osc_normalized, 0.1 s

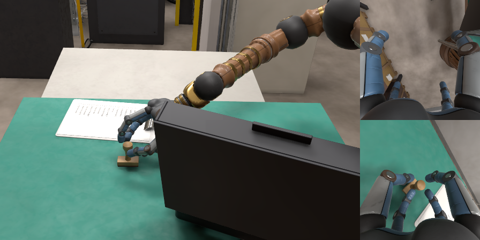R 951 -36 71, 78 18 -60, 23 -97 0, 47, tips 0 -34 178, 33 0 177, 0 33 177, -32 0 177. L 420 613 278, 10 -3 -99, 47 -88 7, 195, tips 0 110 179, 110 0 179, 0 -110 179, -110 0 179. Camera 885 917 814, -6 -82 -56, -100 4 5

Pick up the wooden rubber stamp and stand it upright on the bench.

[0.008, 0.003, -0.003, 0.000, 0.000, 0.000, 0.47, 0.000, 0.000, 0.000, 0.000, 0.000, 0.000, 0.000, 0.000, 0.000, 0.000, 0.000, 0.000, 0.000, 0.000, 0.000, 0.000, 0.000, 0.000, -1.00, 0.000, 0.000, 0.000, 0.000, 0.000, 0.000, 0.000, 0.000, 0.000, 0.000, 0.000, 0.000]
